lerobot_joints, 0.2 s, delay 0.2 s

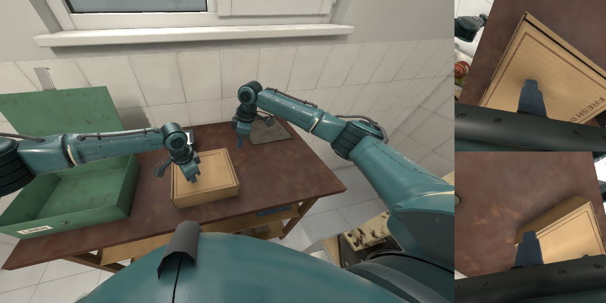R joints 70 33 -67 82 76 -94 -25, 531 -165 150, 0 11 -99, -94 33 4, 0. L joints 84 21 -102 92 85 -71 2, 453 33 88, 1 -9 -100, 94 35 -3, 0. Torso joints 486. Base. Head -13 45. Camera 107 -18 557, 69 -16 -71, -22 -97 0
{"right_j1.pos": 70.3, "right_j2.pos": 33.0, "right_j3.pos": -67.5, "right_j4.pos": 82.2, "right_j5.pos": 76.4, "right_j6.pos": -94.5, "right_j7.pos": -25.5, "right_grip.pos": 0, "left_j1.pos": 84.2, "left_j2.pos": 21.2, "left_j3.pos": -101.7, "left_j4.pos": 92.0, "left_j5.pos": 85.4, "left_j6.pos": -71.2, "left_j7.pos": 2.2, "left_grip.pos": 0, "t1.pos": 486.3, "forward.pos": 0.0, "left.pos": 0.0, "turn_left.pos": 0.0, "pan.pos": -12.9, "tilt.pos": 44.9}

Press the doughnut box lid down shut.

{"right_j1.pos": 70.3, "right_j2.pos": 33.0, "right_j3.pos": -67.5, "right_j4.pos": 82.1, "right_j5.pos": 76.4, "right_j6.pos": -94.5, "right_j7.pos": -25.5, "right_grip.pos": 0, "left_j1.pos": 87.6, "left_j2.pos": 21.6, "left_j3.pos": -100.8, "left_j4.pos": 93.1, "left_j5.pos": 82.8, "left_j6.pos": -72.6, "left_j7.pos": 0.8, "left_grip.pos": 0, "t1.pos": 485.9, "forward.pos": 0.0, "left.pos": -0.1, "turn_left.pos": 0.0, "pan.pos": -12.8, "tilt.pos": 45.0}
